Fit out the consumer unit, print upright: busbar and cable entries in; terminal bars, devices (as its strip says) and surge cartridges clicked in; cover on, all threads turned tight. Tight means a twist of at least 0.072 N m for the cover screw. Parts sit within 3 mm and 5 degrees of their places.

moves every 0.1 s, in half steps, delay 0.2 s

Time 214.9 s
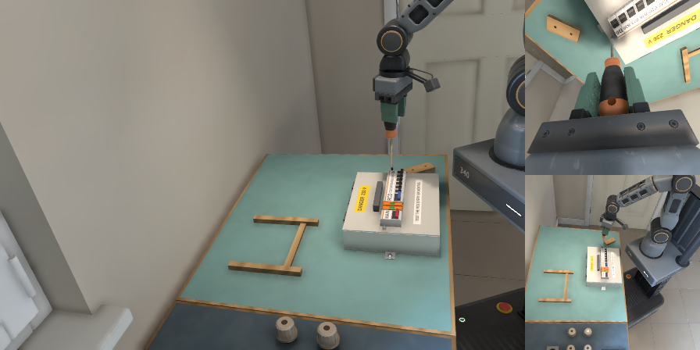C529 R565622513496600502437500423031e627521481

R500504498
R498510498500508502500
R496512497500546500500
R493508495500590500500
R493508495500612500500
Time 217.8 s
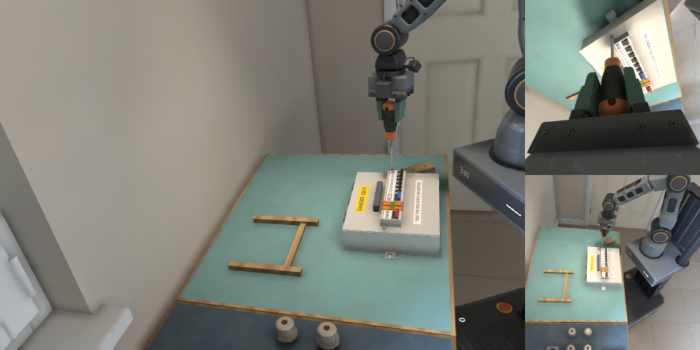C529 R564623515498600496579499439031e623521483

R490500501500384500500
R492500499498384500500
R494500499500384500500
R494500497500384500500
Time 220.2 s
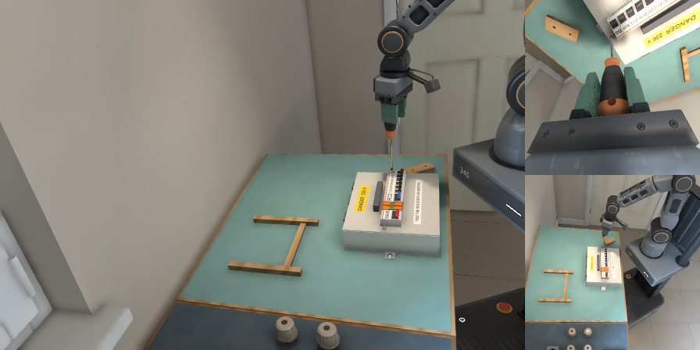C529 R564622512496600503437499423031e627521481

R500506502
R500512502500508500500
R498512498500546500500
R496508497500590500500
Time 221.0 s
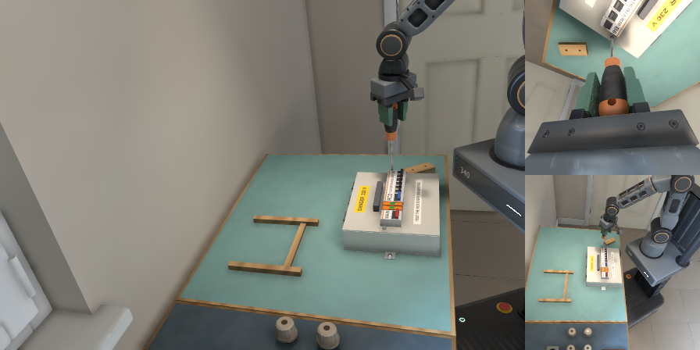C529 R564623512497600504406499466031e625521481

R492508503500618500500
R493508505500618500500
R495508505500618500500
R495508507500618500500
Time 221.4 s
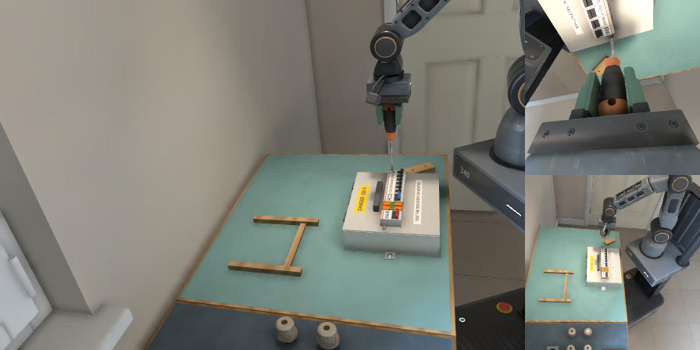C529 R562623512502600505413499548031e622521483

R497508506500618500500
R499508508500618502500
R501508508500616502500
R501508508500618500500
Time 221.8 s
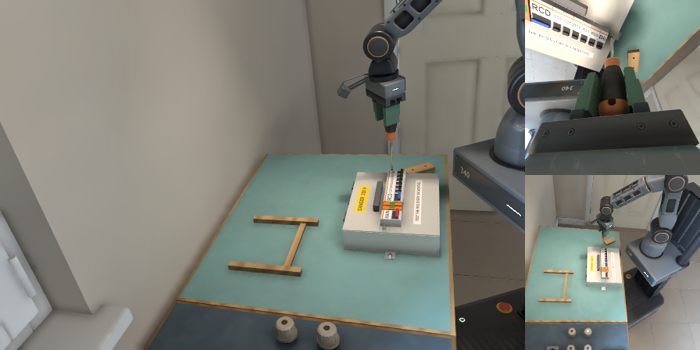C529 R561623514506600502480499598031e619522484

R501508508500618500500
R505508505500618502500
R507508505502616502500
R506508503502618502500
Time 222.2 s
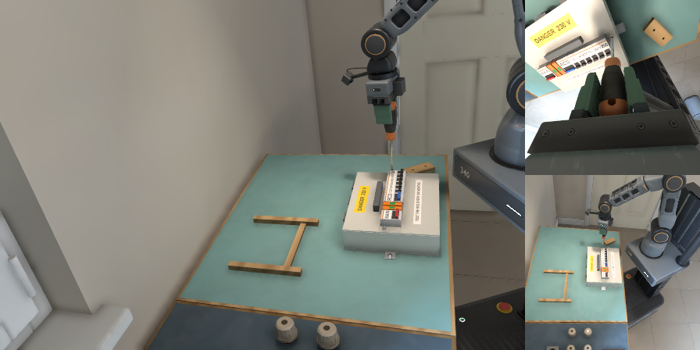C529 R561623515506600497561499579031e618522485

R506508501502618500500
R506508501500618500500
R508508499500620500500
R508506497502612500500
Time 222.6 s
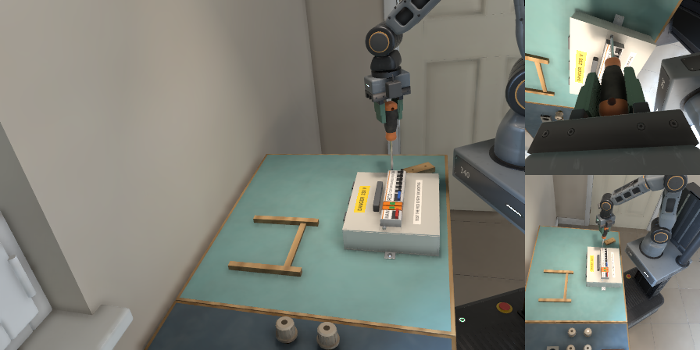C529 R563623516502600495600499507031e620521485

R504498498502570500500
R500492500500518500500
R496490502500456502500
R494494503500410502500
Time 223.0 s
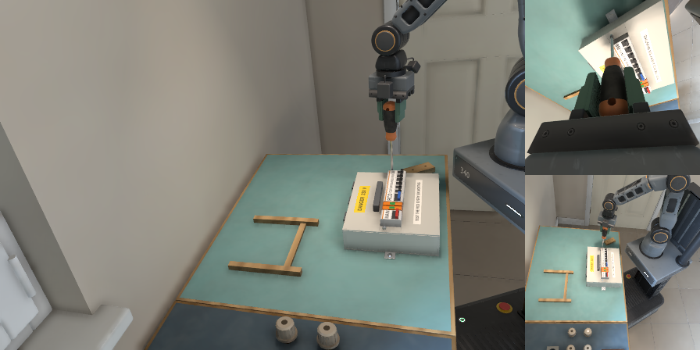C529 R564623515498600495579499439031e623521484

R492498503500388500500
R492500501500386500500
R492500499500384500500
R492500497500384502500
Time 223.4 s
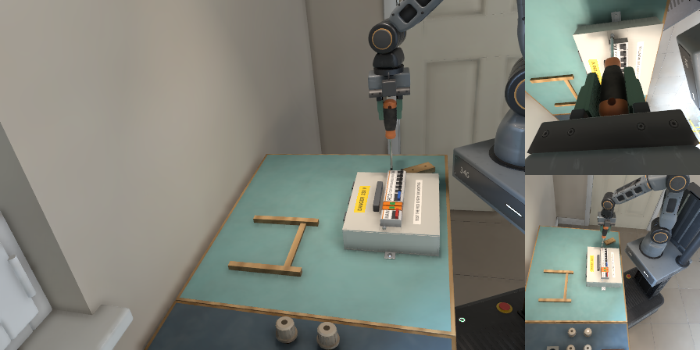C529 R563622516500600495599499487031e622521484

R493500495500384500500
R495500495500384500500
R497500492500384500500
R497500492498386500500
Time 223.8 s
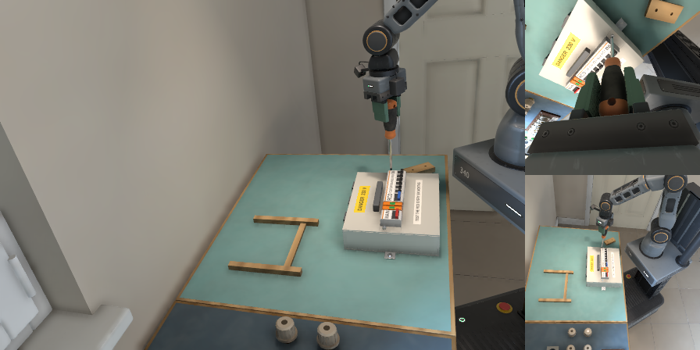C529 R562622515504600497575499567031e619521485

R499500492500384500500
R501500492500384500500
R503500492500384500500
R503498494500384502500
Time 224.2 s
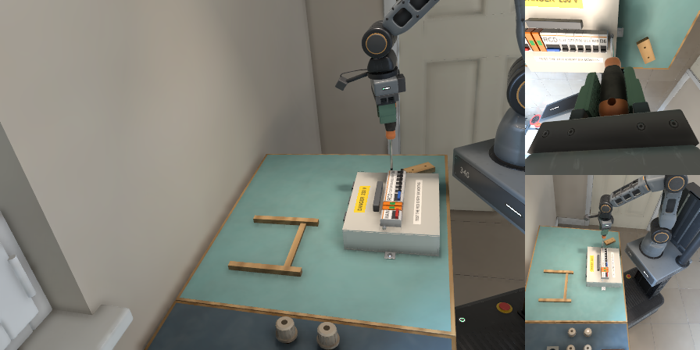C529 R561622514505600501499499600031e620521484

R505498495498384500500
R507500495498386500500
R506500497500384500500
R508500499500384502500
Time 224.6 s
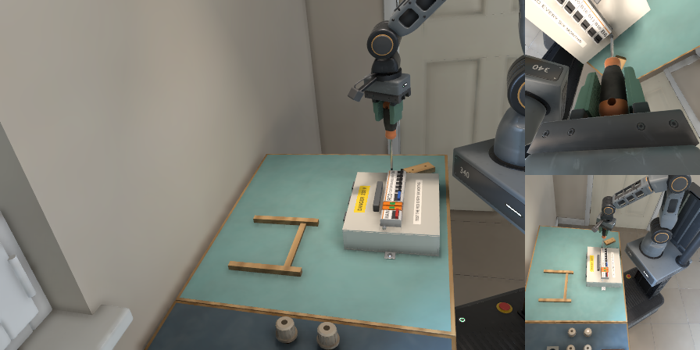C529 R562622512503600504424499565031e622521483

R508500501500384500500
R508500501500384500500
R506498503500382500500
R507498505500392502500
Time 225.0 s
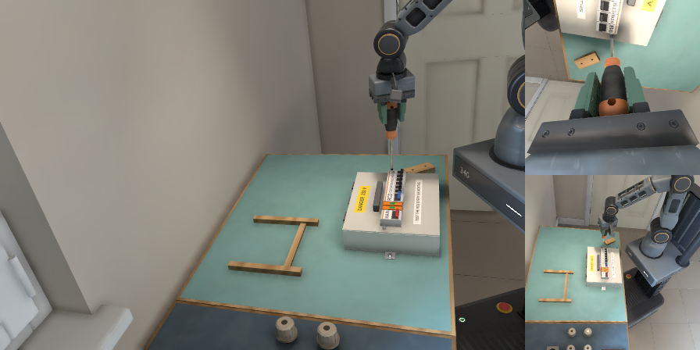C529 R563622512498600505401499485031e625521481

R504500503500432500500
hold
R500500500500496500500
hold
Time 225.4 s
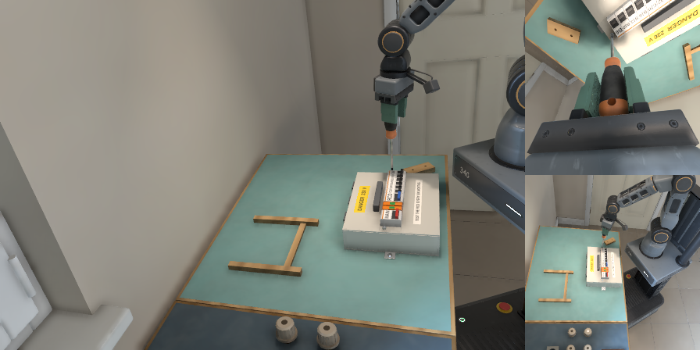C529 R565622513496600503435499424031e627521481

hold
R498504498
R498508498500506500500
R498510496500536500500
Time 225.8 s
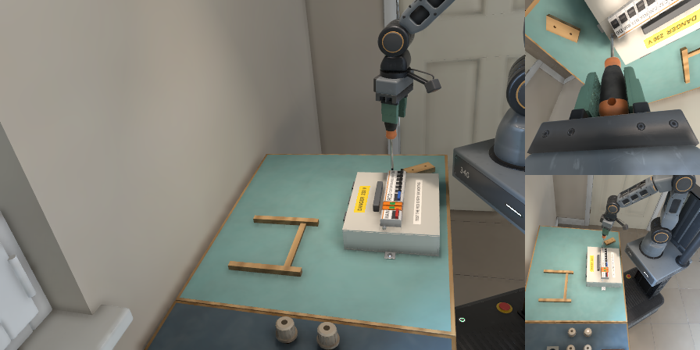C529 R565622513496600503437499422031e627521481

R496508497500570500500
R494506497500588500500
R494506497500590500500
R494506499500592500500
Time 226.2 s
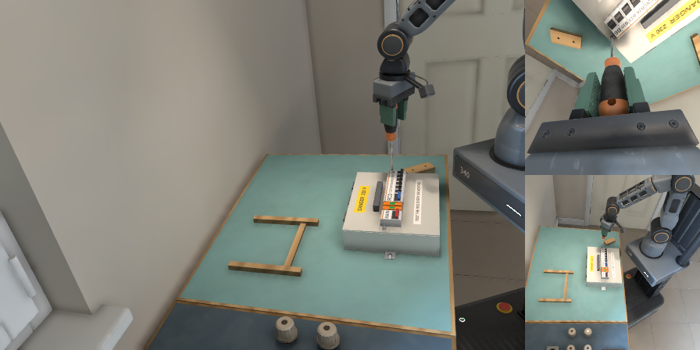C529 R564623512497600504419500441031e625521481

R494506499500592500500
R494506501498592500500
R494506501498586500500
R496506500498556500500
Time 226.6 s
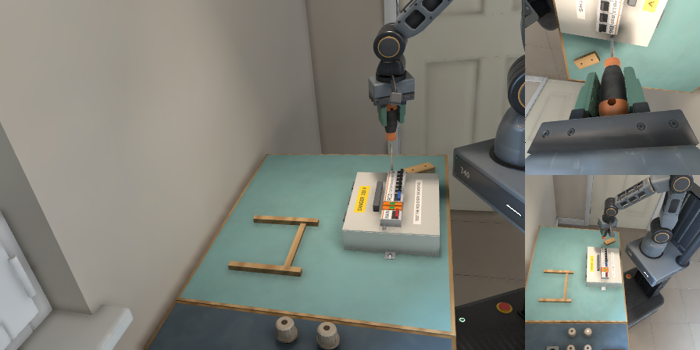C529 R563623512500600506400500504031e623521482

hold
R500506500498506502500
hold
hold
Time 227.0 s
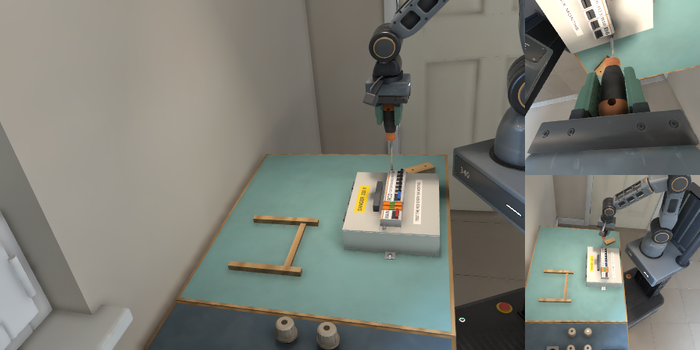C529 R562623512502600505409500542031e622521483

R500502498500494500500
R500494498500488500500
R500462498498490502500
R499432494498490502500
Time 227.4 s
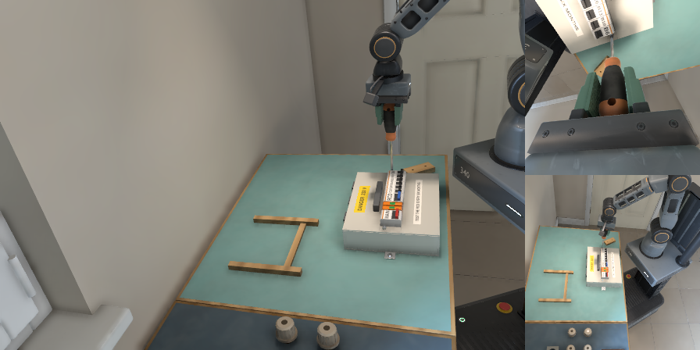C529 R562623512502600505409500542031e622521482

R492428467500464500500
R480444436500430500500
R473466413500406500500
R472484405500396500500
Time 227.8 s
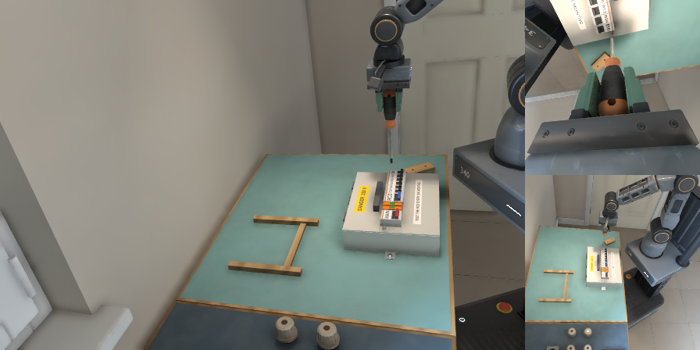C529 R562612509500600505404499528031e630520479

R472498401500392500500
R472504401498392500500
R471508399498392500500
R471514397498392500500
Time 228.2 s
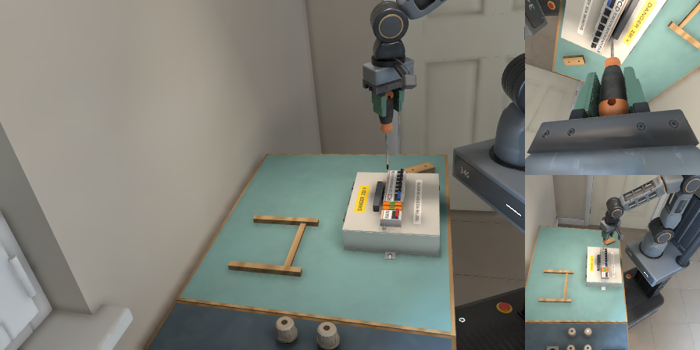C529 R556608490497600505410500456031e633520478

R471526395498392500500
R472536401498398500500
R479546428498426500500
R489548459500458500500
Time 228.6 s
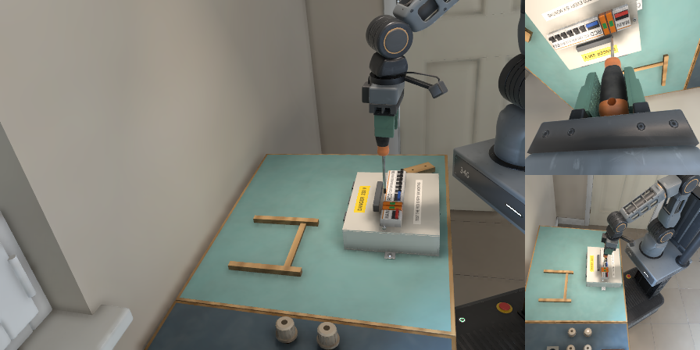C529 R550611468495600501468500405031e626521478

R496534482500482500500
hold
hold
hold
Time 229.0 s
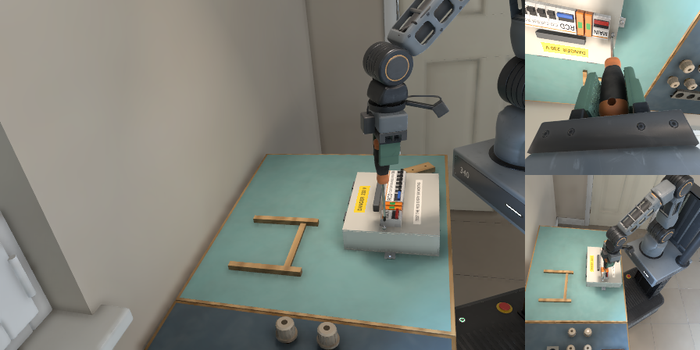C529 R546619457495600500505500400031e617522475

R498506500
R498512498
R498510498
R500506500
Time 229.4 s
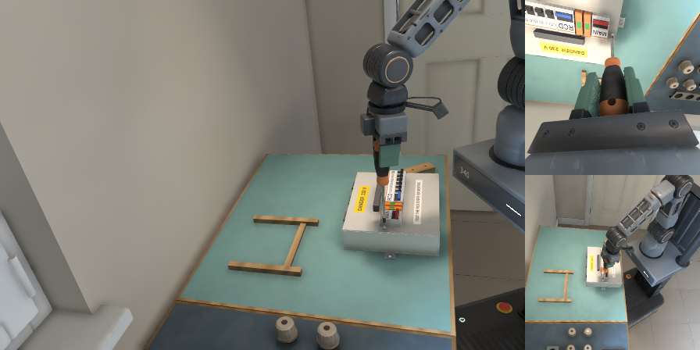C529 R546620457495600499505500400031e616522475

R500506500
R500510500500508502500
R500510496500546500500
R499508494500588500500
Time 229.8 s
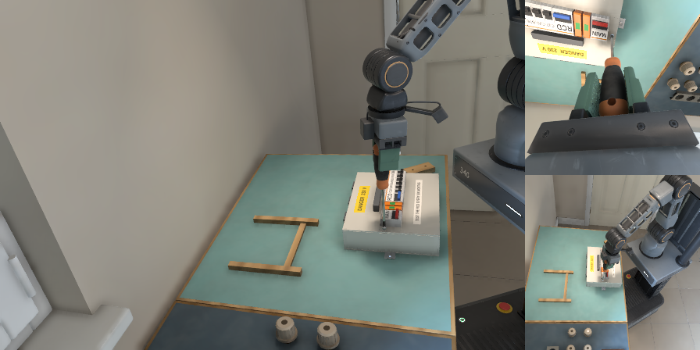C529 R546622457495600499505500400031e615522474

R497510494500610500500
R495510495500614500500
R493510495500618500500
R493510495500616500500
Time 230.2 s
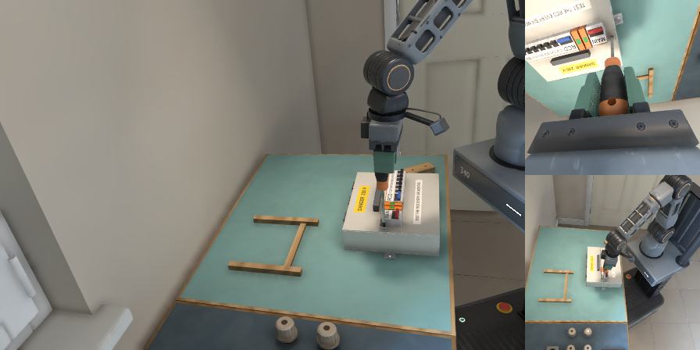C529 R546622456495600502454499411031e614522474

R494510497500616500500
R492510499500616500500
R492510501500616500500
R492510503500614500500
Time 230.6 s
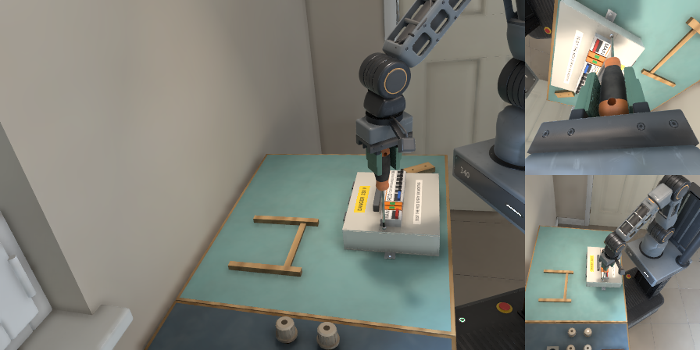C529 R545622455498600505403499476031e611523472

R492510503500616500500
R493510505500616500500
R495510507500616500500
R497510506500616500500
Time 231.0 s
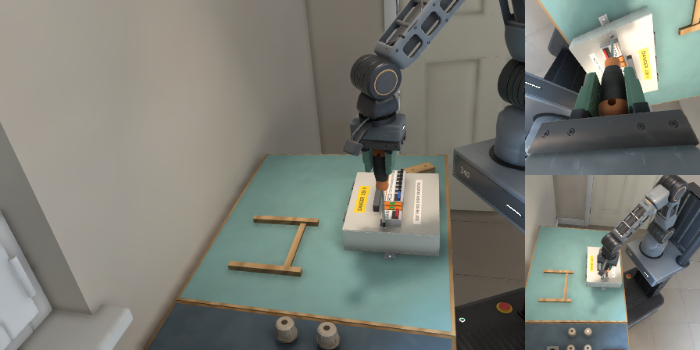C529 R543622455503600505417499556031e608524472

R499510508500618502500
R499510508500618502500
R501510508500616500500
R501510508500614500500
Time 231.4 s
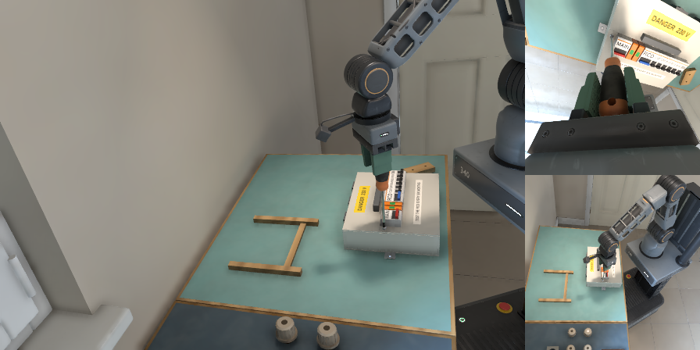C529 R542622457506600502487499599031e607524473

R503508506500614502500
R505508505500616502500
R504510503500618500500
R506510503500616500500
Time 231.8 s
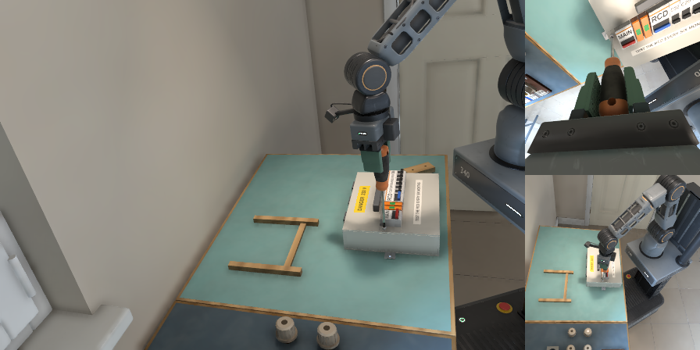C529 R543622458505600497565499576031e608524474

R508510501500616502500
R508510499500614502500
R506510497500616500500
R506510497500614500500
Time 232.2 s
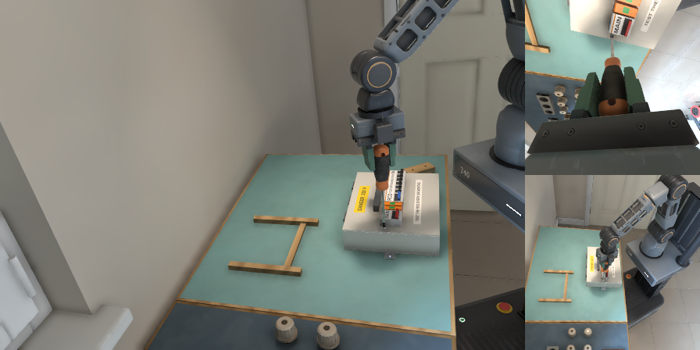C529 R544622459501600495600499501031e611523475

R505510495500616500500
R503510494500610500500
R501510496500568500500
hold
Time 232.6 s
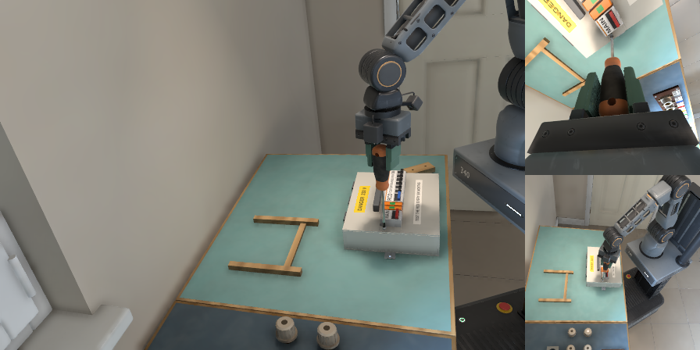C529 R546622458497600496567499425031e614522475

hold
R500510500500502500500
hold
hold
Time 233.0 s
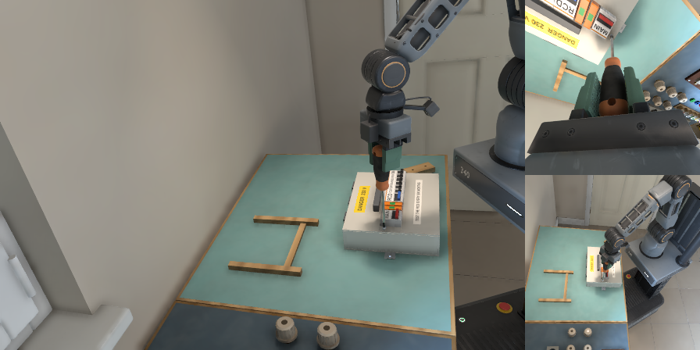C529 R546622458496600497542499409031e614522475

R500500500
R498492500500492500500
R496490502500452500500
R497494504500410500500
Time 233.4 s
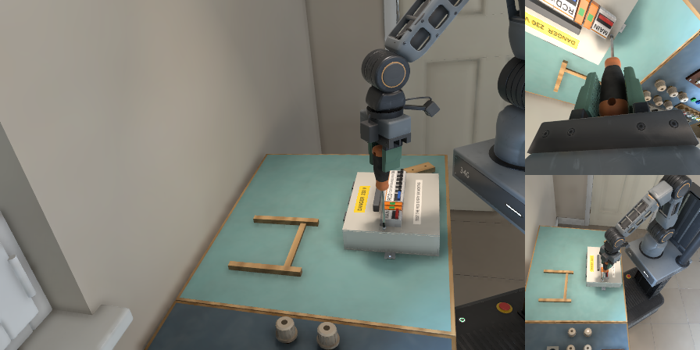C529 R546622458496600497542499409031e615522475

R495500505500390500500
R492500503500388500500
R492500503500386500500
R492500501500386500500
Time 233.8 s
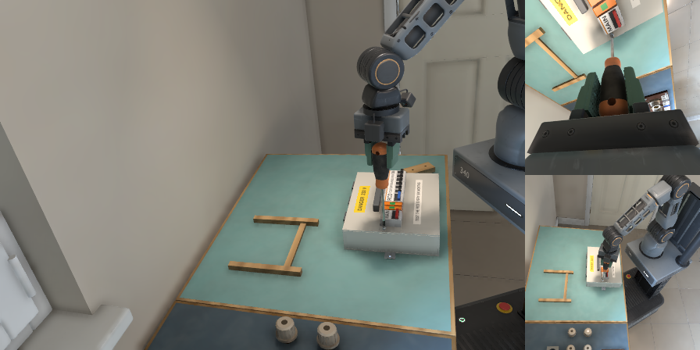C529 R545621459499600495588499453031e614522475

R492500499500386500500
R494500497498386500500
R496500497498386500500
R493498495500386502500
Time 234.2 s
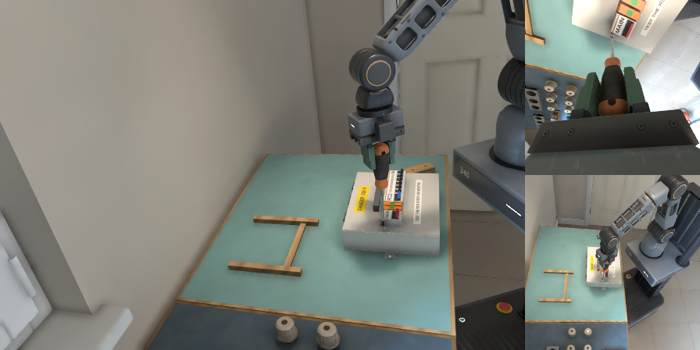C529 R543621459503600496594499534031e611523474

R495500495500386502500
R497500494500384500500
R499500494500386500500
R499500492500386500500
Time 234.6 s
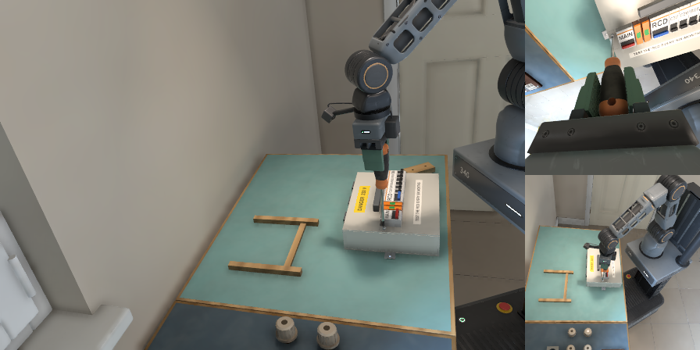C529 R542621458505600499537499593031e609524474

R501500492500386500500
R503500494500386500500
R505500495498386500500
R507498495498386500500
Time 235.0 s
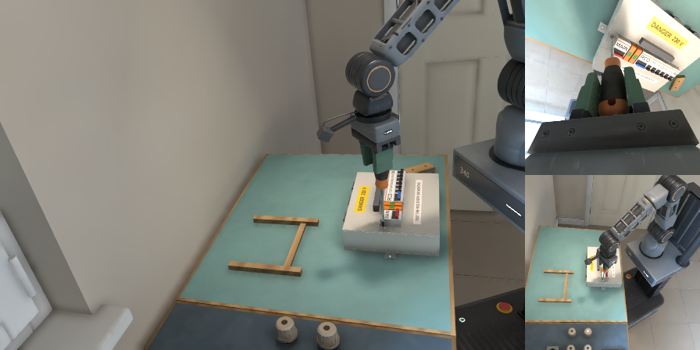C529 R542621456504600503455499589031e608524473

R508498497500386500500
R508500497500386500500
R506500499500386500500
R506500501500386500500
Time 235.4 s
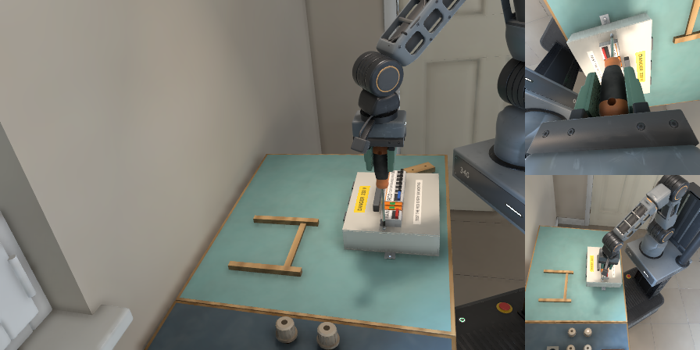C529 R544621455500600505403499526031e610523472

R508500503500386500500
R506500503500386500500
R505498505498386500500
R505500507498384500500
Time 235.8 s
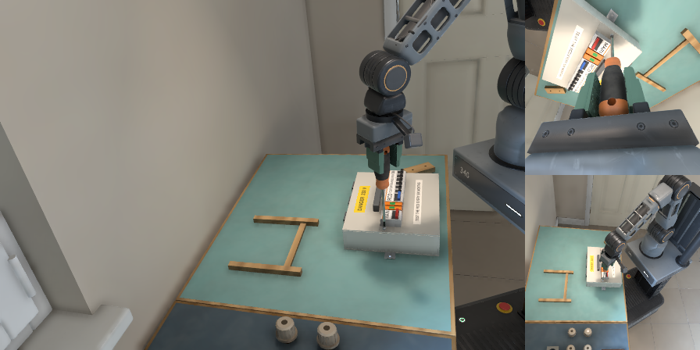C529 R545621455497600504416499445031e613523473

R503500508500386502500
R501498508500394502500
R500498504500434500500
R500500502500474500500
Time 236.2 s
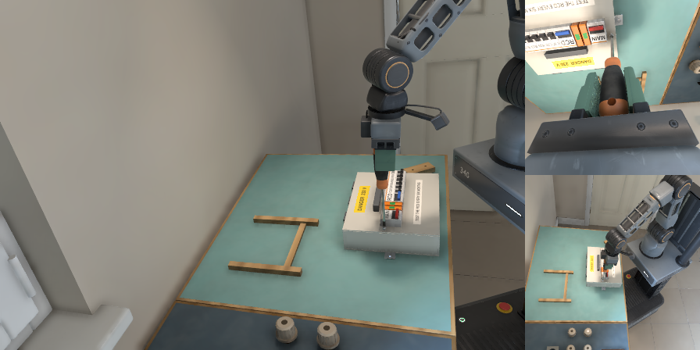C529 R546621457495600500485499401031e615522474

hold
hold
R500504500
R500510498500508500500
